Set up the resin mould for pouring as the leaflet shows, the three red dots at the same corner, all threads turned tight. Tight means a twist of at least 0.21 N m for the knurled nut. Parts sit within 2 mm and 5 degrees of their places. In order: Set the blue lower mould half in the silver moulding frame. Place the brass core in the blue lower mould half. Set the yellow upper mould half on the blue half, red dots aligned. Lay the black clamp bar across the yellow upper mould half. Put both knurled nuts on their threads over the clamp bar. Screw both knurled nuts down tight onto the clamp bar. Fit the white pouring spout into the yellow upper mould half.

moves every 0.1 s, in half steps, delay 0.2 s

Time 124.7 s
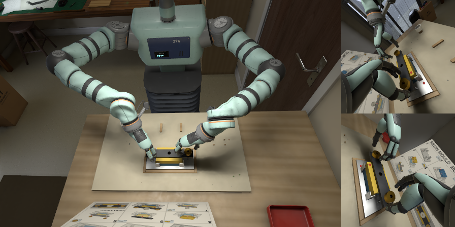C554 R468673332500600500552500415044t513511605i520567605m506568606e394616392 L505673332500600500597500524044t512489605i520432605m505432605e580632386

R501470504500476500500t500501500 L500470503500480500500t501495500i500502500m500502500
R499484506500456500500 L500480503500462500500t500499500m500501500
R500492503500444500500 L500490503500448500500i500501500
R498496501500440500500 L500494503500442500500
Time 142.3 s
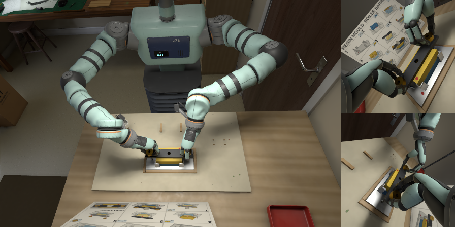C554 R468678333500600500599500489020t512523605i520554605m505555605e398636388 L504677332500600500531500595017t512475604i521448605m502443605e576615387

L503498500500536500500i497515494
Rt505530487 L503496500500536500500
L502496503500536500500t499478492i497512496m501512495
L502496503500536500500t497479492m501511495
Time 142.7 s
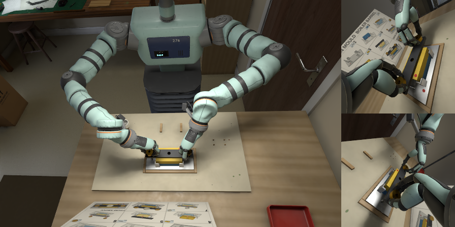C554 R468678332500600500599500489020t513522605i520554605m505555605e398636388 L504677332500600500555500584017t516476604i521447605m504445605e580618388

Rt505532486i497485494m500486494 L501496504500528500500t496476490i497514494m501512494
L502496503498514501500t496472488i498516494m501514494
Lt495470486i498518493m501515493
Rt505533485i498483494m499485493 Lt495466483i498520492m500517492
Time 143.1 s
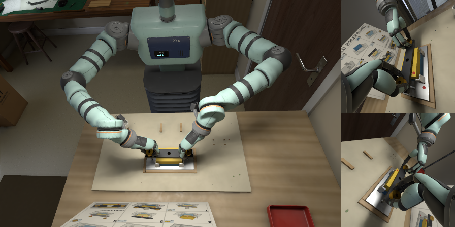C554 R468678332500600500599500489020t513523605i520554605m505555605e398636388 L504677332500600500574500568017t519476604i519446605m504445605e582621388

Rt506534484 L501496504
R502496503500508500500 Lt494467483i497519492
R502496503500524500500 Lt493468484i497518493m500516492
R502496503500536500500
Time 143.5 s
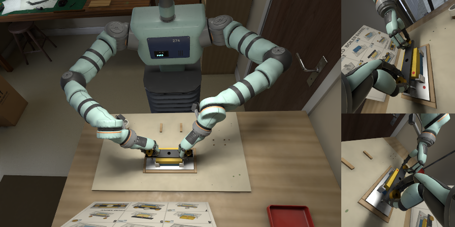C554 R468678332500600500599500488020t513523605i521554605m506555605e398636388 L504677332499600500575501567016t519475604i521447605m505446605e582621388

R502496503500540500500t507533485i497484494 Lt493469485i498517493m500516493
R502496503500540500500 Lt494470486i496515494m500516493
R501496502500540500500t508532486i496485494m498486493 Lt495471487i496513495
R501496502500540500500 Lt496472488m499516493
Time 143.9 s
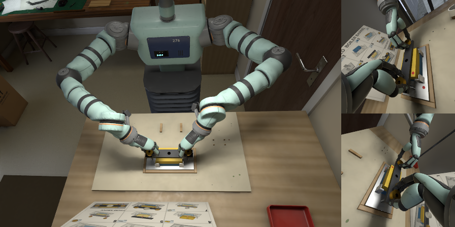C554 R468678332500600500594500467020t512523605i521554605m506555605e394634389 L504677332499600500575501567017t515476604i522448605m505444605e582621388

R501496502500540500500t509531487i496486495m499486494 Lt497473488i498513495m499515493
R500496500500532500500t509532486 Li498512495
R499496498498516501500t505532485i498484494m500484493 Lt498474489
R497496500m499483492 Lt499472487i497513495m499517492
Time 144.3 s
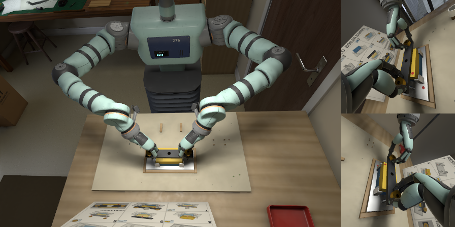C554 R469678333500600501578500438019t515524605i520554605m505556605e392629391 L504677332499600500575501566018t512476604i521448605m506443606e582622388

Lt500470487i497514495m498519492
Ri497485494 Lt500469485
R500498503 L500498503i497515494m498519491
Lt501469485
hold
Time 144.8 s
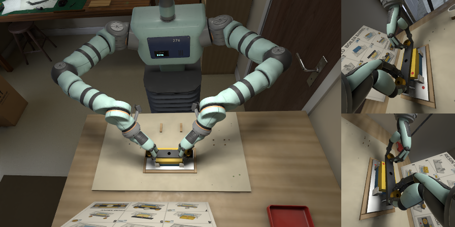C554 R469678333500600500576500435018t516524604i521553605m505556605e392628391 L504677332499600500575501566017t512476604i521448605m505443605e582622388

hold
R499496498500496500500t502521493i498490497m500489496 L502496499500496500500t500478492i498509497m500513495
R499496498500492500500t500505499i500498499m500497499 L503496498502492499500t500495498i499502499m500503499
R497496500500488500500t500499500i500501500m500501500 L503498498502488499500t500501500i500499500m500499500
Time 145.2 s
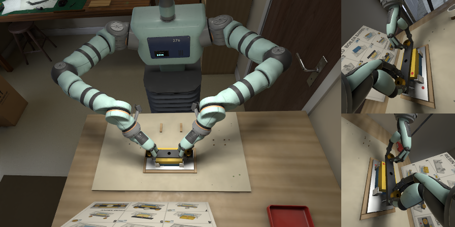C554 R469678333500600500576500435018t516524604i520553605m505556605e392628391 L504677333499600500574501567017t511476604i521449605m504443605e582622388

R497496500500480500500t500499500i500501500m500502500 L502498499500480500500t500501500i500499500m500499500
R498498501500450500500t500499500i499501500m500502500 L503498500500452500500t500501500i500498500m500498500
R498498501500422500500t497509498i499497499m501497499 L503498500499428498500t502492499i498502500m501503499
R500498500500432500500t499524492i498489497m500489496 L501496502499438498500t503480494i497510497m501510496
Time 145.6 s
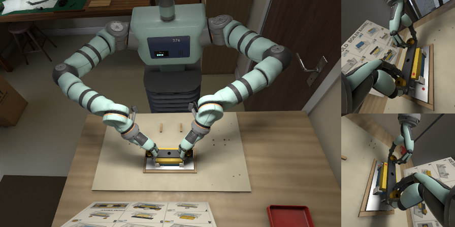C554 R468677333499600500585501447023t516521605i521556605m505558605e392630391 L504677332499600501564500577022t511479604i522447605m504441605e581620388

R501498502500456500500t501536483i497481493m500482492 L500496503500462500500t504470488i496516494m500515494
R502496503500478500500t502539479i497478491m499481491 L501496502500482500500
Lt506470487i497515494m500515494
R502496503500498500500t500537480 Lt507467485i497516494m500516493
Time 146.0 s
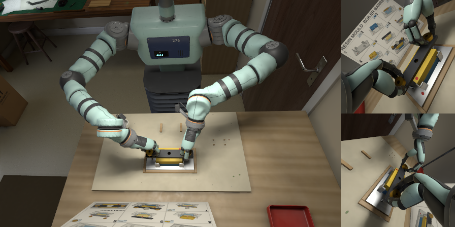C554 R468678332500600500599500487019t518525604i519556605m505556605e397636388 L504678332500600500530500595019t510476604i521447605m505442605e577615387

Rt498531485i498482493m501486494 Lt507464482i497518493m500518492
Rt497530486 Lt507463480i496519492m499519491
Rt498534483i498480492m502485493 Li495518492
Rt498533484i499481493m501486493 Lt507464481i495517493
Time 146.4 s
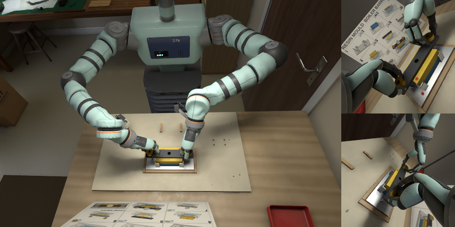C554 R468678332500600500599500489018t518525604i519556605m503555605e398636388 L504678332500600500529500596017t511476604i522448605m506443605e576615387

Rt497528488i499484495m500488495
R502496503500508500500t497533484i497482493m499485493 Lt507465482m499518492
R501496502500524500500t498535482m499483492 Lt506466483i496516493
R501496502500534500500t499534483m500484493 Lt506468484i495515494m499517493
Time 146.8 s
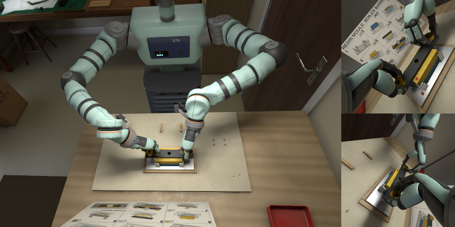C554 R468678333500600500599500488018t518525604i521554605m505556605e398636388 L504678332500600500529500596017t511475604i522448605m506442605e576615387

R502496499500538500500i497483494 L503496500500500500500t506469485
R502496499500538500500 Lt506469486i496515494m498516493
R502498499498538501500 L504496502t506470486
R502498499498540501500t505533484i497485494
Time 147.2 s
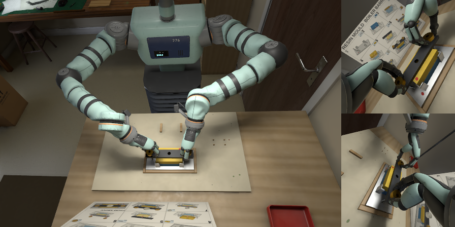C554 R468677333500600501593500463019t513524604i521554605m507557605e394634389 L504677332500600500529500596018t511475604i520447605m506442605e576615387

R502498499500540500500t506532485
R502498499500540500500t508531486i497486495
R499496498498540501500t510531486i497487495 Lt506469485i497516494m501517493
R499496498498530501500t512531486m497482492e504480499
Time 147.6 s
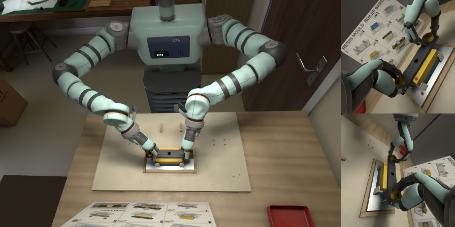C554 R469678333500600500579500438018t508524604i521553605m507558605e392630391 L504677332500600500529500596017t511475604i521447605m504442605e576615387

R499496498500514500500t514530486i496489496
R498498497500506500500
hold
Rt505529486i497489496m499480491 Lt504471486
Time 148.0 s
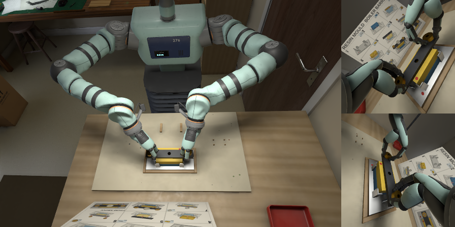C554 R469677333500600500567500426017t512525604i521551604m506558605e392626391 L504677332500600500529500596017t512474604i522447605m505441605e576615387

Rt496521488i498489495m499483492 L501498502500508500500t504472487i496516494
Rt494513493i498488495m499485493 L503496500500522500500
R487496500t494511495i499490496m499486494 L503496500500532500500
Rt493508496i499491497m500488495 L501496502499536498500t501472488i495515494m499516493
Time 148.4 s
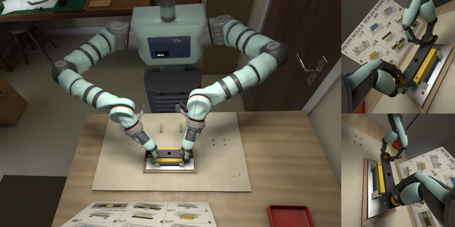C554 R470678333501600500567500426000t523544597i519548603m505553604e392626391 L504677332499600500534500594017t514475604i522447606m505442605e576615387

Rt493505499i499492498m499489497 L501496502500536500500t500473488m499515494
Rt492501500i499494498m499491497 L501496502500536500500t498473488m500514494
Rt491497502i499496499m499493498 L501496502500538500500t497473488i497518493
Rt491494503i500498499m499495498 L498496501500538500500t496471486i497520492m501515493
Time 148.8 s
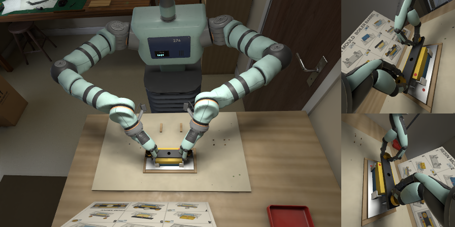C554 R470677333500600500567500426000t523544598i520548604m506553605e392626391 L504677332499600500557500582017t518474604i521445606m504443605e580618388

Rt490492504i500499500m499496499 L498496501500538500500t495470485m500516493
Rt490490505i500499500m500497499 L497496502500538500500t493470485
Rt490489505i500499500 L498496501498530501500t492471486i494516494
Rt490488505i500499500m500497499 Lt492472486i495513495
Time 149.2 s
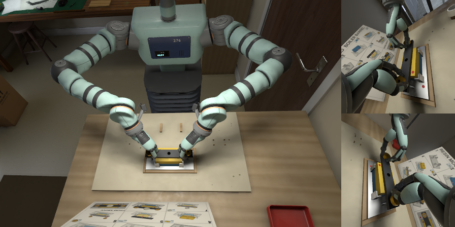C554 R470677333500600500567500426000t523543599i520549605m505554606e392626391 L504678332500600501577500563014t520472603i523448605m503443605e582622388

Ri500500499m500497499 Lt491473487
Rt490487505m500498499 L502496499499502498500t490475487i497515494
Ri500501500 Lt489475487i497514494m502515493
R497498502500500500500 Lt488476488
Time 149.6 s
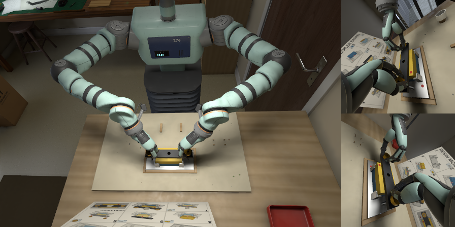C554 R470677333500600500567500425000t523543600i520550605m506555606e392626391 L504678333499600500583501556013t520471603i521448605m503443605e582624388

hold
Ri500499500
Lt487475487i497512495
hold
R492500499t492487503i500501500m500500499 Lt486474486m500516493
Rt491481504i500507501m500504500 Lt487473486i497513495m500517493
Rt491476504i500511500m500508500 L502494496
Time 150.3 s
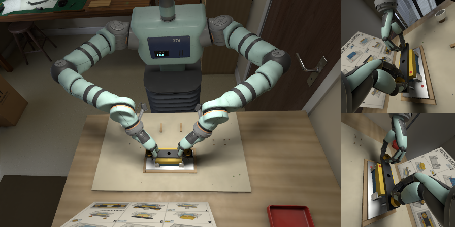C554 R471677333501600500567500425000t521541601i520551605m506554606e393625390 L504678333500600500583500556014t518472603i521448605m504443605e582624388

Rt491475504i500511500m500509500
Rt490471504 Li497510496m501519492
Rt488468503
Rt486465502
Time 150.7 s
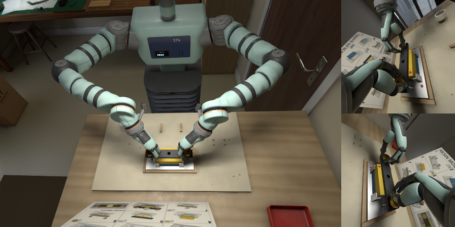C554 R471677333501600500567499425013t521537600i520562606m506562605e393625390 L504678333499600500583500556013t517472603i521450604m504442605e582624388

Rt485462502 Lt501473487i497512495m498516493
Rt494486500 Lt504477489i498506498m497518493
Rt503506501 Lt504480491m498517493
Rt505513501i500499500 Lt501481491i499504499m499518493
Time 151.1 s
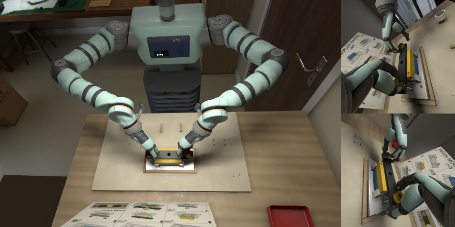C554 R469677333501600500566499425049t508502603i520564606m506564605e392626391 L503677333500600500583500555004t515467602i519459601m506441605e582624388

Lt500482492
Rt502506500 Lt499484493i500504499m499517494
Lt499485494i500503499m499515495
Lt498488495i500501500m500514495
